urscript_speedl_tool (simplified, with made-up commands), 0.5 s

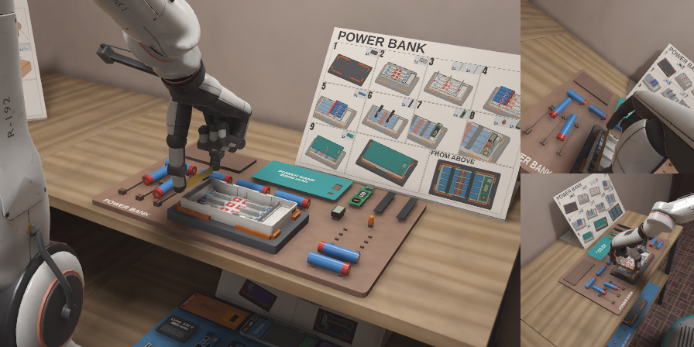R -87 443 945, -3 100 -3, 48 4 87, 56, tips 21 13 177, 21 118 178, 9 63 94, -14 59 84, -30 57 76. Camera 527, 2 43 90, 100 -4 0

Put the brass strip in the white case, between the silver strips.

speedl(in_tool([-0.118, 0.000, 0.008, 0.04, 0.00, 0.00]), a=5)
rq_move(178)
set_thumb([0.000, 0.000, 0.000])
set_index([0.000, 0.000, 0.000])
set_middle([0.000, 0.000, 0.000])
set_ring([0.000, 0.000, 0.000])
set_little([0.000, 0.000, 0.000])
